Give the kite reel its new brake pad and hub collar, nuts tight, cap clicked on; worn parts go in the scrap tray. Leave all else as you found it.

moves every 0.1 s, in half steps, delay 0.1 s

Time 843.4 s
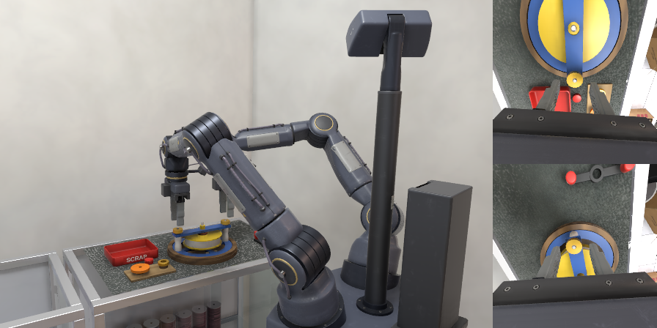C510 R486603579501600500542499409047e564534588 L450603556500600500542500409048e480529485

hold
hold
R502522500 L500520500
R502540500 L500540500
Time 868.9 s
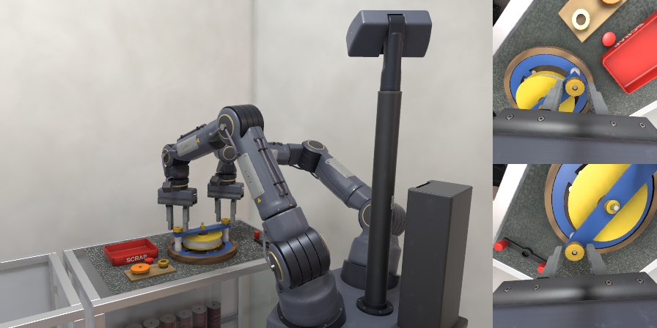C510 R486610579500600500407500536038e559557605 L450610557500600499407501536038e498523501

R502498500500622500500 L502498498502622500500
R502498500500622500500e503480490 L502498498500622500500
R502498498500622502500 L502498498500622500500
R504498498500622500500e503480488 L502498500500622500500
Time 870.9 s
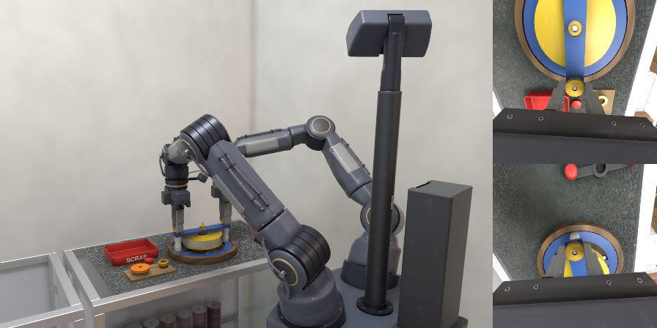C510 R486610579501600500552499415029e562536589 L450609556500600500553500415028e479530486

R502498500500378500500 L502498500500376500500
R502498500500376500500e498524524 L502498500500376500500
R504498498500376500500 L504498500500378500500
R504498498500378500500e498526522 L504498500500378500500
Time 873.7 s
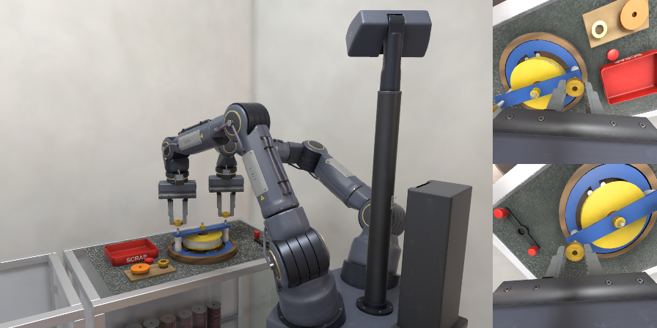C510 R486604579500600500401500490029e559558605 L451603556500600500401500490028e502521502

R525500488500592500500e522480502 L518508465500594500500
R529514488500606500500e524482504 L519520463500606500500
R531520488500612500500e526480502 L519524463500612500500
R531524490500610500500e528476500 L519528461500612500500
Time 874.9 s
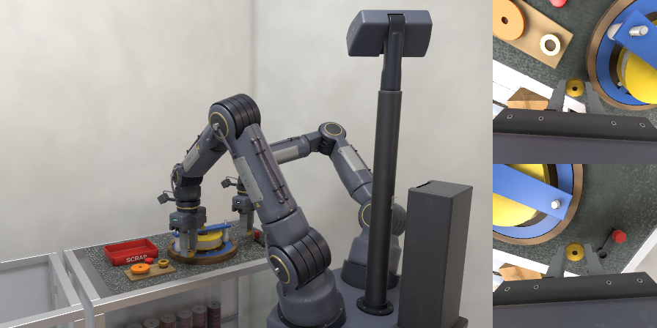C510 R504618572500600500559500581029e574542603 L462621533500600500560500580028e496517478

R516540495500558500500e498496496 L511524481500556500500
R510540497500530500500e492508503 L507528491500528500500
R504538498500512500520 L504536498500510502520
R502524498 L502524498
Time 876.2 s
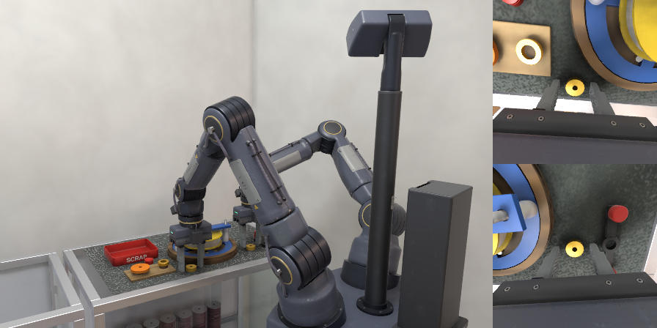C510 R507625572500600500584500555049e574540601 L464629530500600500584500554048e493519477

R446404496500432500500e465512492 L502480498
R425432493500408500500e435532494 L502478500
R413460492502394500500e417544490 L500478500
R409480492502388500500e411550482 L502478498
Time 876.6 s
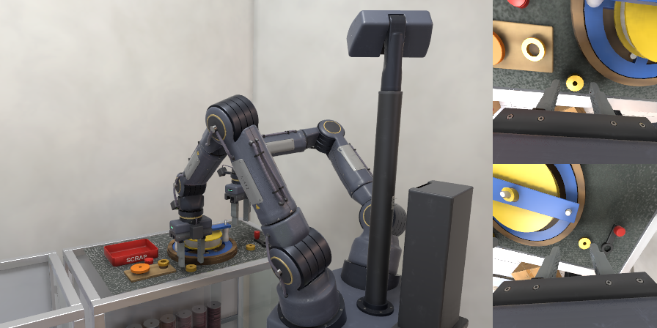C510 R496606571500600500552500585049e569541599 L464625530500600500584500554048e494518475

R411492492502390500500e412552474 L502480498
R415494492500394500500e417548466 L502482500
R429496493500410502500e432540467 L502484500
R450498495500434502500 L502488500
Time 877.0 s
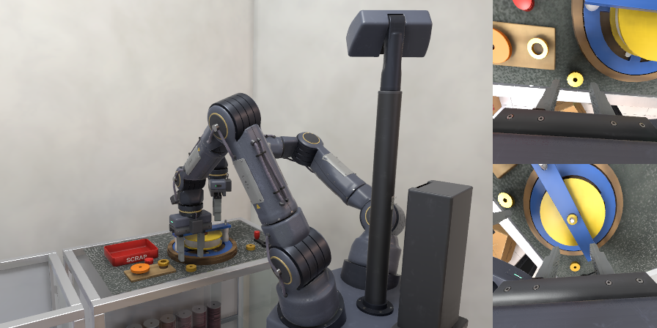C510 R477603569500600500475500597049e551551594 L464621530500600500584500554048e496517473

R472498498502462502500
R492498499502486502500
hold
hold
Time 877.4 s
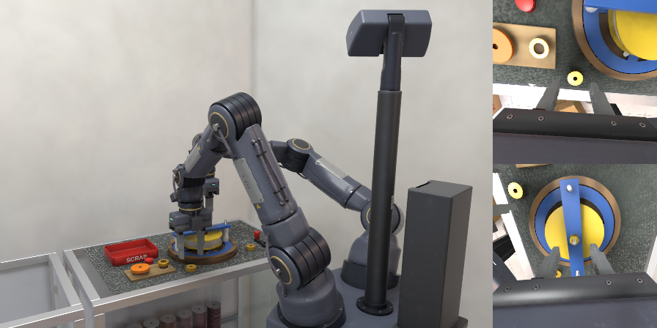C510 R470603569500600500446500584049e544555590 L463619530500600500584500554048e496517473

hold
hold
R502530498
R502556498
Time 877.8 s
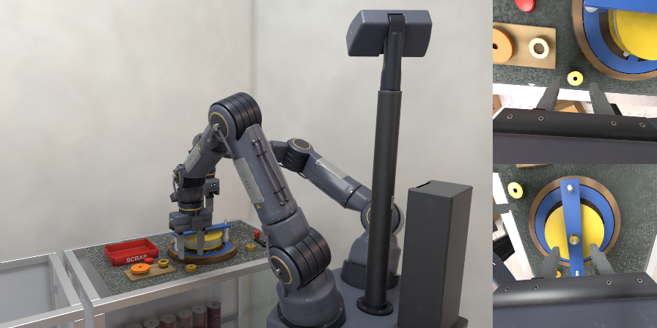C510 R470603569499600500446499584049e545555590 L463619530500600500584500554048e496517473

R504554500 L502498500
R504528500500500500460
R504512500500500500460
R502502500500500500460
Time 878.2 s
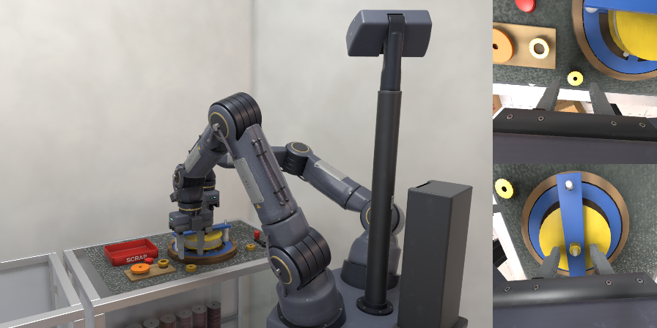C510 R470613568500600500446500584049e545558592 L463619530500600500584500554048e496517473

hold
R502498500
R502498500500500500460
R504498500500500500470
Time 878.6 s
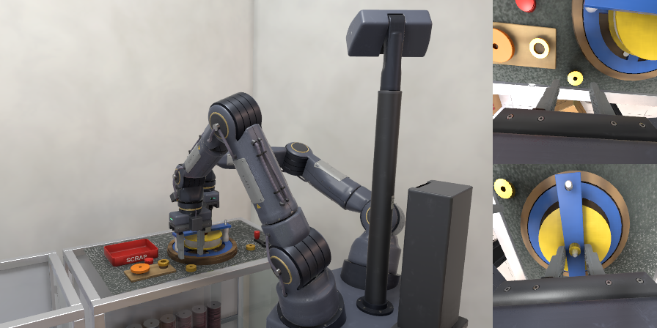C510 R470613568500600500446500584030e544558592 L463619530500600500584500554048e496517473

hold
R502492500
R502462500
R504432502500504500500e501480486 L504498502500500500504
R515436511500522500500e510480497 L505492512
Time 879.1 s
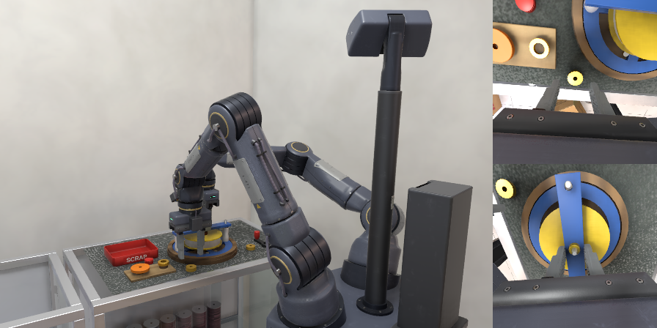C510 R470610569500600500446500584029e544557591 L463619530500600500584500554048e496517473

R526462526500542500500 L506486528
R539484543500568500500 L507478548
R550498555500588500500 L510472561
R556504560500598500500e559480538 L513468571
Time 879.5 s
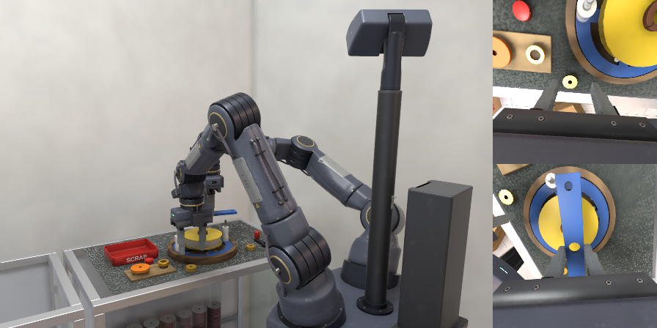C510 R474601574500600500473500596029e549552593 L464617535500600500584500554052e496517476

R556510562500598500500e561484536 L513466575
R556520562500600500500e560484532 L511464577
R554536558500598500500e558488528 L511466577
R550562553500588500500e548500529 L511468573
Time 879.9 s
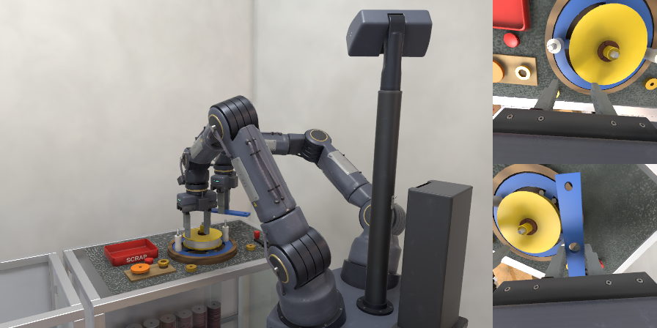C510 R485604587500600500543499590029e562547600 L466610551500600500584500554052e495519485

R539584543500572500500 L511470565
R526584526500546500500 L508476552
R511564509500520500500 L506484536
R504534500 L503490516
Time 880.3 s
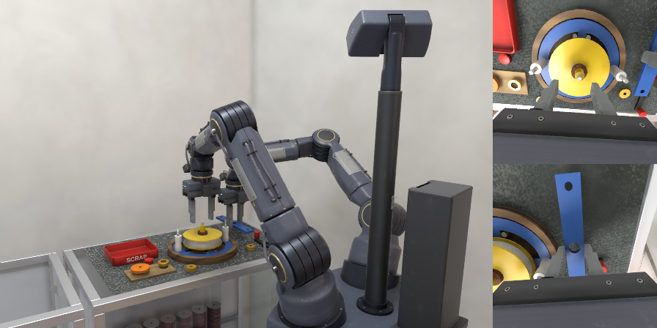C510 R494620596500600500583500556029e570548606 L468604565500600500584500554052e494522495

R502510498
L502498498
hold
R500500498 L502506498
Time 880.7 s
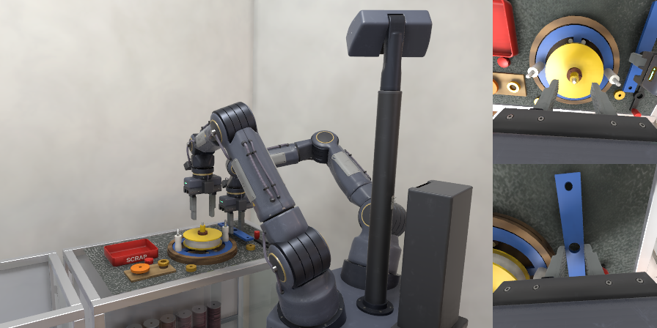C510 R494625597500600500584499554029e570550607 L468603568500600500584500554052e494523496

R500508498 L500538498
R500518498 L500570496
R500524500 L500562496
R502524500500500502521 L502536496500500500460
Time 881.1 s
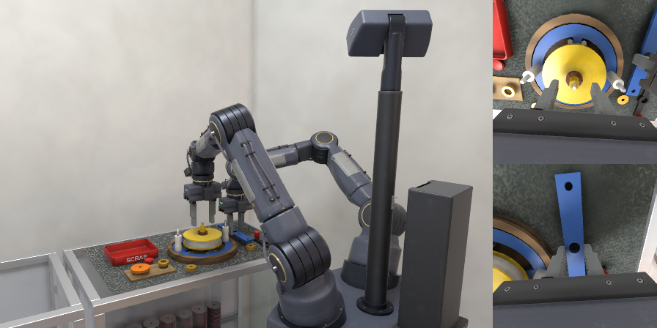C510 R494627597501600500584499554029e569551607 L468610568500600500584500554052e493524498

R502512500 L502510498500500500460
R502504498 L502502498500500500460
hold
hold
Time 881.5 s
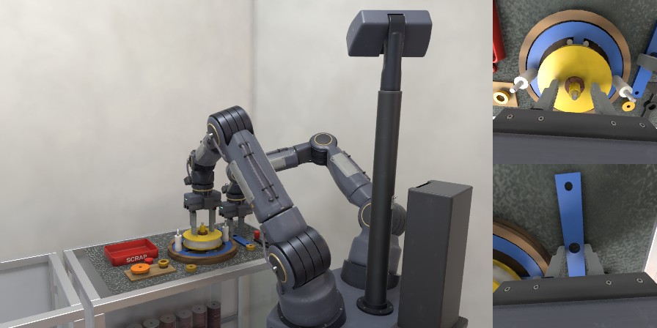C510 R494630597500600500584500554029e569552607 L468615567500600500584500554052e492525499

L502498498500500500460
hold
hold
R502496498 L502496500
R502490500e500506504 L502480500
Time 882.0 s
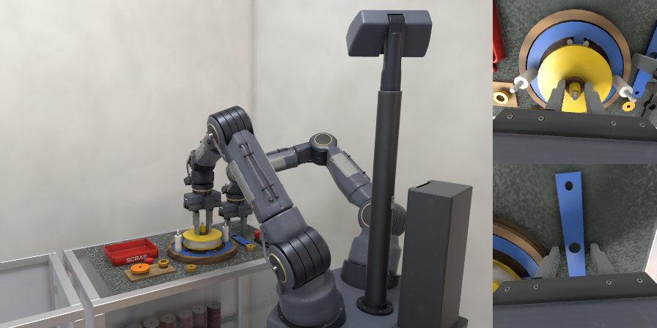C510 R494630597500600500584500554050e569552607 L468615567500600500584500554031e492525499

R502480500 L502460498
R502470498 L502444498
R500458494500500500490 L498440498
R489438485 L478456496
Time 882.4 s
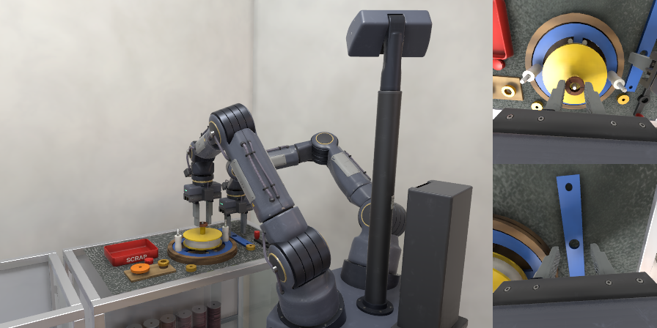C510 R494625597500600500584500554050e570551607 L468607567500600500584500554031e494524497

R476422472 L449482492
R461424453 L417512486
R448436437e445496462 L393530483
R441452428e433506459 L384542482
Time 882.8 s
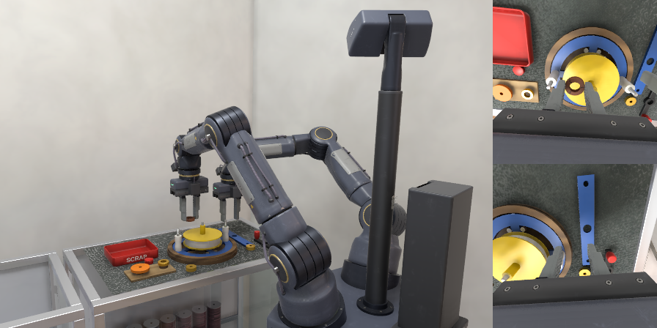C510 R488611590500600500584500554040e566546602 L455605566500600500584500554031e491525497

R437460424 L382544482
R437466424 L384544482
R443476430 L391542484
R458492445 L411536486
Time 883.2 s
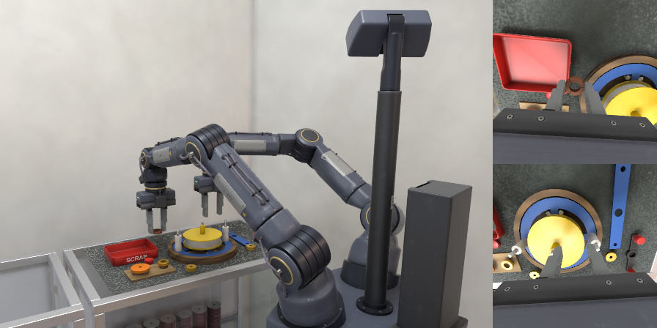C510 R474603574500600500584500554040e552547591 L430614562501600500584500554031e479536502

R471504462 L433526489
R489506485 L468512494
hold
R504498500
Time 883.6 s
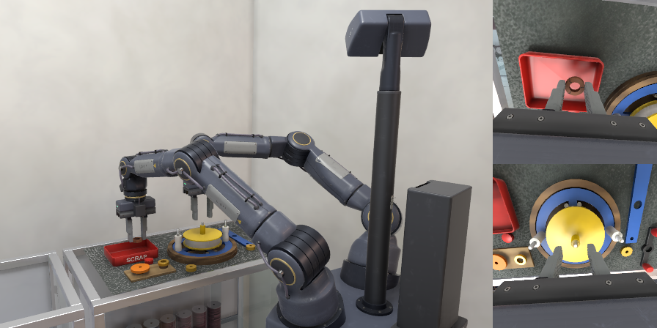C510 R468603567500600500584500554040e545549584 L417620560500600500584500554031e472546505

L504496502
hold
L502498500
hold
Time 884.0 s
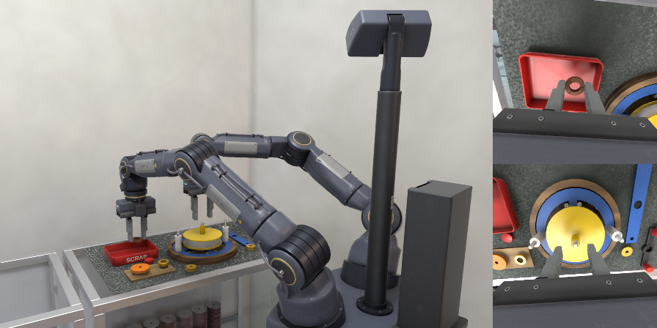C510 R468603567500600500584500554040e545548584 L417619560500600500584500554031e472546505

R504498502
hold
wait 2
R502532502e495520512 L506516496
R502562502 L508534493
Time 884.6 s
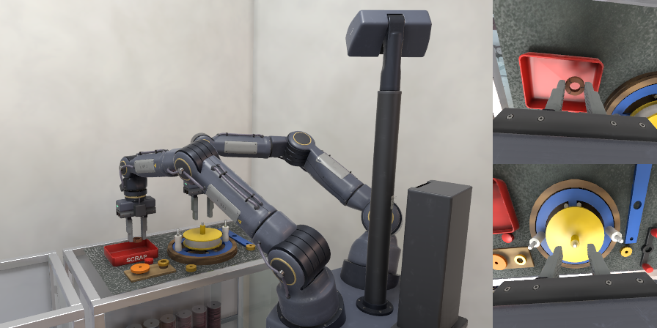C510 R468603567500600500584500554040e545548584 L417620560500600500584500554031e472546505

R502560502 L506544494
R502530500500500500460 L504538498500500500510
R504512500 L504524498500500500509
hold
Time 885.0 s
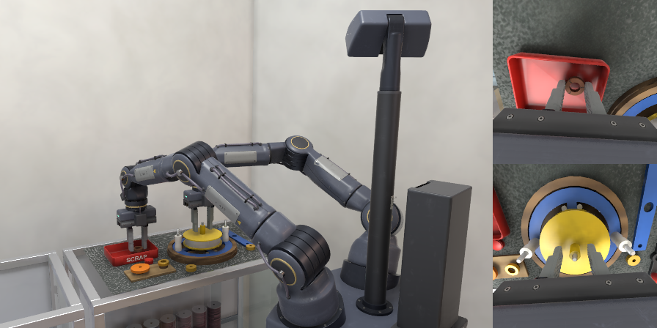C510 R468613568500600500584500554040e544552587 L418628560500600500584500554031e471548505

hold
hold
hold
R504492500 L504494500
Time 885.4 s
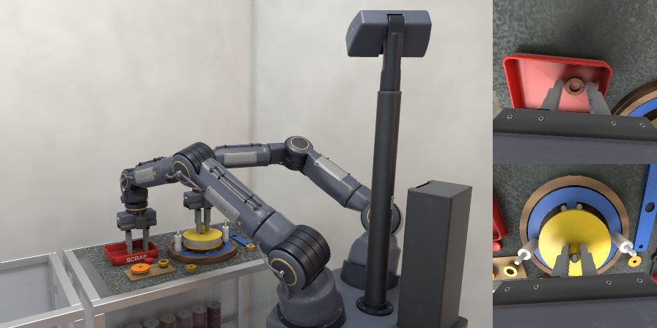C510 R468614568500600500584500554017e544553587 L418629559500600500584500554040e471548505

R502466500 L504470500
R502434500 L508444501500500500532
R504408498 L530434504
R508402501e503476480 L557438508
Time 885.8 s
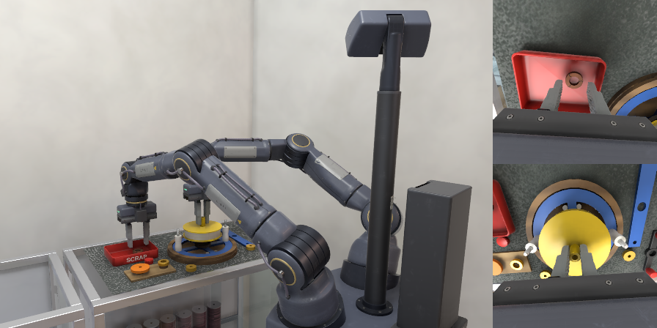C510 R468605568500600500584500554017e545550586 L419622560500600500584500554040e472546504

R531424516e522476504 L587444514
R559454534e550472533 L610446518
R588482556e582470556 L622450520
R607494569e605468565 L622452520
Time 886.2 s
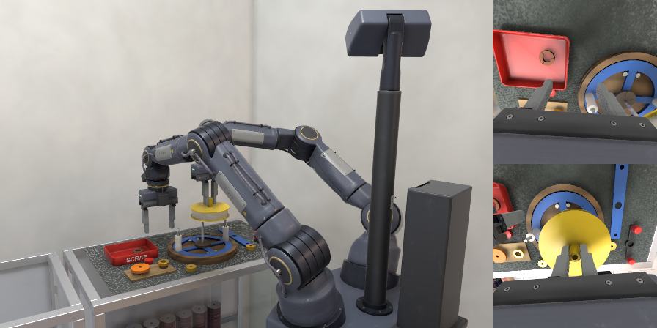C510 R476592573500600500584500554017e550544586 L438610563500600500584500554072e481534501

R617502574e616470560 L620458518500500500500
R615504570e615472546 L615464516
R598504557e598480529 L595482513
R571502541 L565498508
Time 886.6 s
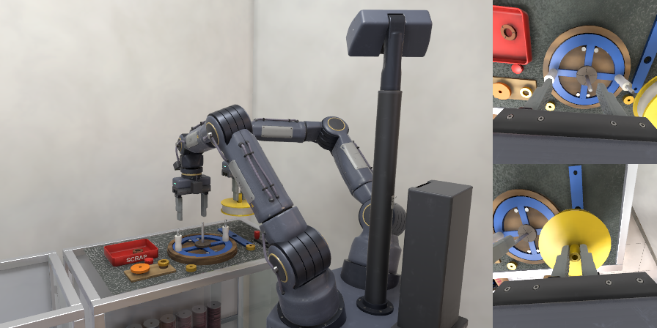C510 R499593588500600500584500554017e574537599 L462602567499600500584500554072e492524497

R538502523 L532504504
L510502499
hold
hold
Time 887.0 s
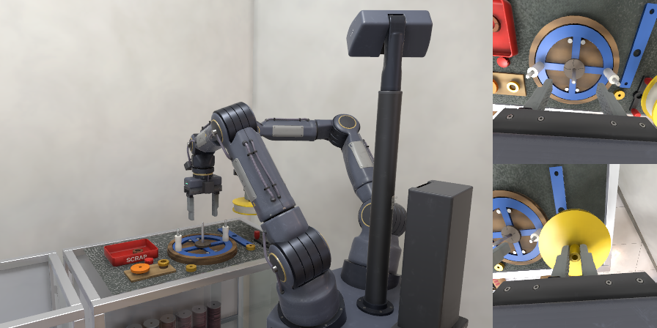C510 R506593592500600500584500554017e584535600 L468603568500600500584500554072e495523497

hold
hold
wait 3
L500528498
L500562498
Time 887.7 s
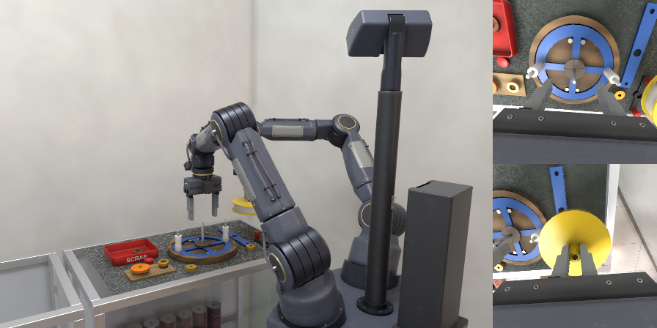C510 R506593592500600500584500554017e584535600 L468603568500600500584500554072e495523497

L500590498e477522522
L502596498
L502570498
L502538498502500500460
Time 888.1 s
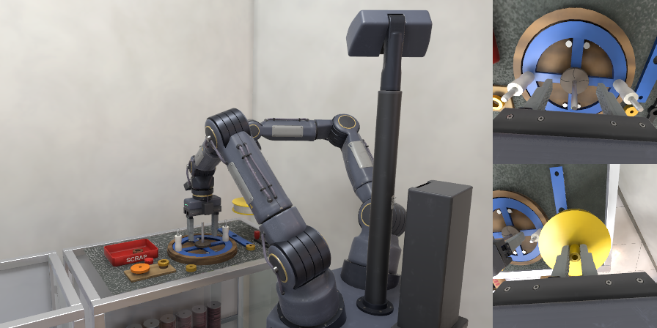C510 R506593592500600500584500554017e584535600 L468622568500600499584500554072e491527501

R502496496 L502512498502500500460
L502502498500500500460
hold
L502498498500500500460
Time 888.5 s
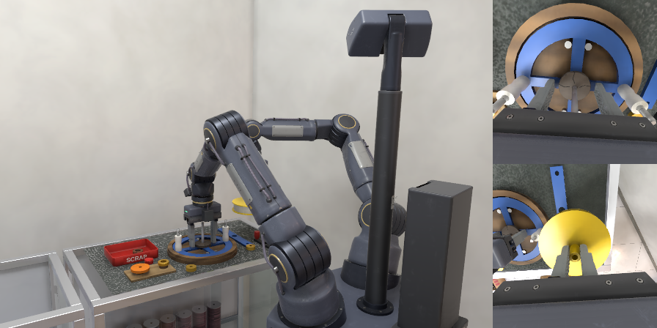C510 R506593592500600500584500554017e584535600 L468625568500600500584500554058e490528502

L502498498500500500460
L502492498500500500490
L502462498500500500490
L502426498500500502490
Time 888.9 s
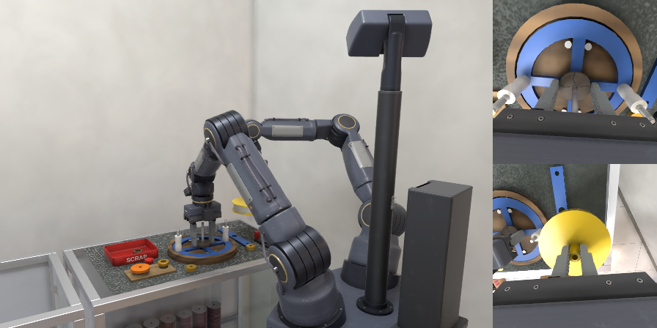C510 R506593592500600500584500554017e584535600 L468624568500600500584500554050e490528502

L502402498
L496398496500500500500
L471426488
L438462476
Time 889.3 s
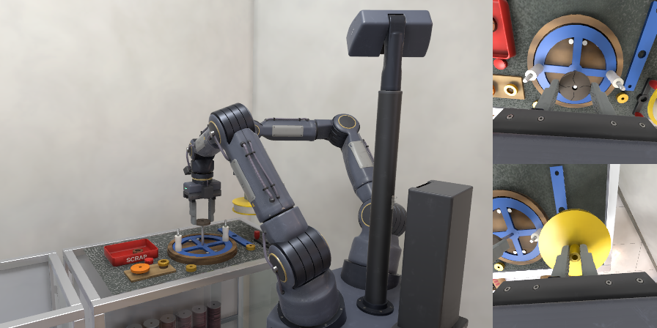C510 R506593592500600500584500554017e584535600 L467604567500600500584500554050e493523497

L403498461
L380518452
L370526449
L368530449
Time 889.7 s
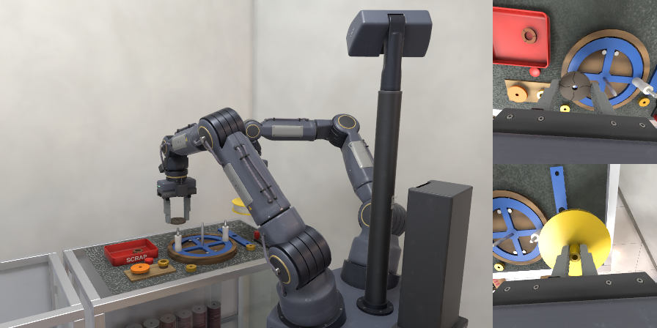C510 R506593592500600500584500554017e584535600 L446604559500600500584500554050e488526494

L372536451
L378544452
L411552466
L444556478
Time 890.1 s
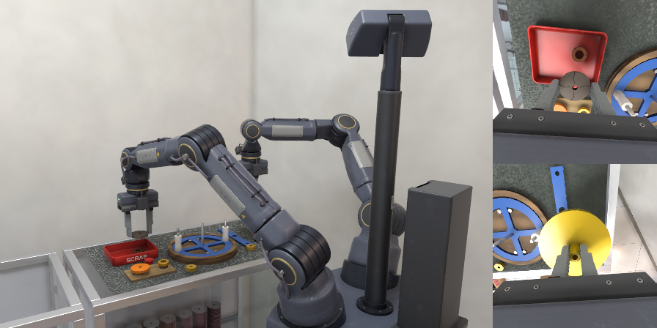C510 R506593592500600500584500554017e584535600 L419613549501600500584500554050e476536495

L479536491
L496510496
hold
hold
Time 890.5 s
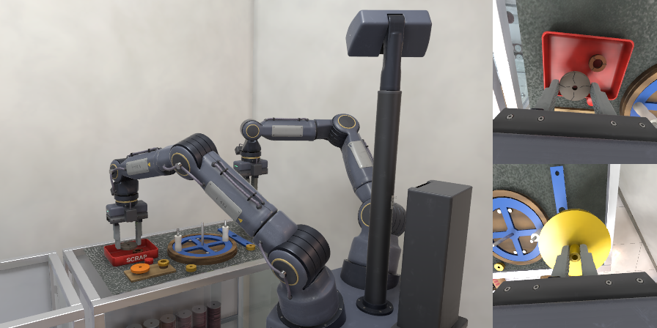C510 R506593592500600500584500554017e584535600 L414619547500600500584500554050e471542496

hold
hold
hold
L504498500
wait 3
L500518502
L496536506
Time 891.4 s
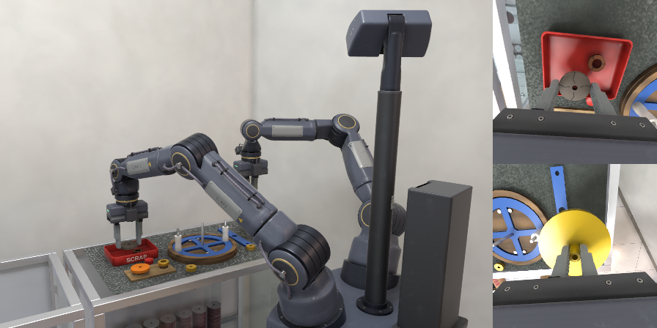C510 R506593592500600500584500554017e584535600 L414619548500600500584500554050e471541496

L498544504
L500540500500500500510
L502524498500500500509
L502508498
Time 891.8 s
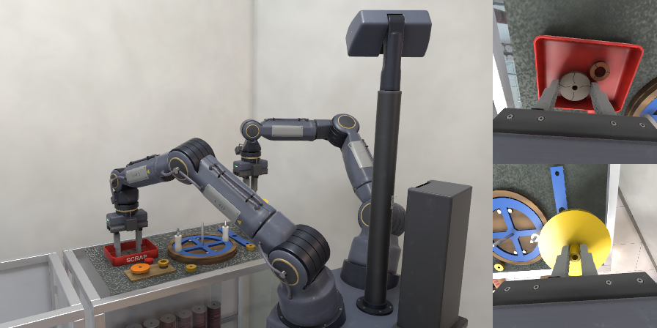C510 R506593592500600500584500554017e584535600 L414628549500600500584500554050e469545498

hold
hold
hold
hold
L502490498
